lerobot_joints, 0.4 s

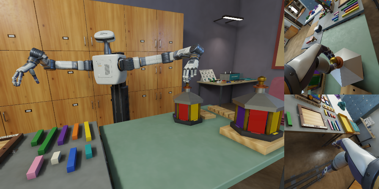R joints 94 57 -80 104 69 -77 47, 601 -271 283, 0 0 -100, 100 0 0, 96, tips 15 -12 123, 21 106 124, 4 106 125, -13 107 122, -28 104 102. L joints 74 116 -73 71 128 -76 -63, 256 730 262, 0 1 -100, -96 29 0, 22, tips 18 -31 124, 24 -68 125, 6 -66 125, -9 -41 57, -21 -41 51. Torso joints 649. Base. Camera 1163 759 368, -91 -35 -21, -35 94 -4
{"right_j1.pos": 94.3, "right_j2.pos": 57.3, "right_j3.pos": -80.4, "right_j4.pos": 103.6, "right_j5.pos": 68.6, "right_j6.pos": -76.7, "right_j7.pos": 47.3, "right_grip.pos": 100, "right_thumb_x.pos": 15.0, "right_thumb_y.pos": -12.0, "right_thumb_z.pos": 123.1, "right_index_x.pos": 21.1, "right_index_y.pos": 105.6, "right_index_z.pos": 124.2, "right_middle_x.pos": 4.0, "right_middle_y.pos": 106.3, "right_middle_z.pos": 125.3, "right_ring_x.pos": -12.5, "right_ring_y.pos": 106.7, "right_ring_z.pos": 121.6, "right_little_x.pos": -28.1, "right_little_y.pos": 104.4, "right_little_z.pos": 102.2, "left_j1.pos": 74.1, "left_j2.pos": 116.1, "left_j3.pos": -73.4, "left_j4.pos": 71.2, "left_j5.pos": 128.3, "left_j6.pos": -76.2, "left_j7.pos": -63.4, "left_grip.pos": 22, "left_thumb_x.pos": 17.8, "left_thumb_y.pos": -30.7, "left_thumb_z.pos": 123.8, "left_index_x.pos": 23.7, "left_index_y.pos": -68.5, "left_index_z.pos": 125.1, "left_middle_x.pos": 6.3, "left_middle_y.pos": -66.1, "left_middle_z.pos": 124.8, "left_ring_x.pos": -9.4, "left_ring_y.pos": -40.7, "left_ring_z.pos": 56.8, "left_little_x.pos": -21.4, "left_little_y.pos": -40.6, "left_little_z.pos": 51.3, "t1.pos": 648.9, "forward.pos": 0.0, "left.pos": 0.0, "turn_left.pos": 0.0}

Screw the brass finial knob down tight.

{"right_j1.pos": 94.3, "right_j2.pos": 57.3, "right_j3.pos": -80.4, "right_j4.pos": 103.6, "right_j5.pos": 68.6, "right_j6.pos": -76.7, "right_j7.pos": 47.4, "right_grip.pos": 100, "right_thumb_x.pos": 14.9, "right_thumb_y.pos": -12.0, "right_thumb_z.pos": 123.1, "right_index_x.pos": 21.1, "right_index_y.pos": 105.6, "right_index_z.pos": 124.3, "right_middle_x.pos": 3.9, "right_middle_y.pos": 106.3, "right_middle_z.pos": 125.3, "right_ring_x.pos": -12.6, "right_ring_y.pos": 106.7, "right_ring_z.pos": 121.6, "right_little_x.pos": -28.1, "right_little_y.pos": 104.3, "right_little_z.pos": 102.2, "left_j1.pos": 73.4, "left_j2.pos": 102.4, "left_j3.pos": -66.5, "left_j4.pos": 50.5, "left_j5.pos": 125.7, "left_j6.pos": -103.4, "left_j7.pos": -94.8, "left_grip.pos": 6, "left_thumb_x.pos": 16.2, "left_thumb_y.pos": -58.7, "left_thumb_z.pos": 112.8, "left_index_x.pos": 22.3, "left_index_y.pos": -53.6, "left_index_z.pos": 121.2, "left_middle_x.pos": 5.5, "left_middle_y.pos": -53.1, "left_middle_z.pos": 119.7, "left_ring_x.pos": -10.6, "left_ring_y.pos": -42.8, "left_ring_z.pos": 55.7, "left_little_x.pos": -21.0, "left_little_y.pos": -40.6, "left_little_z.pos": 51.2, "t1.pos": 649.0, "forward.pos": -0.1, "left.pos": 0.1, "turn_left.pos": 0.0}
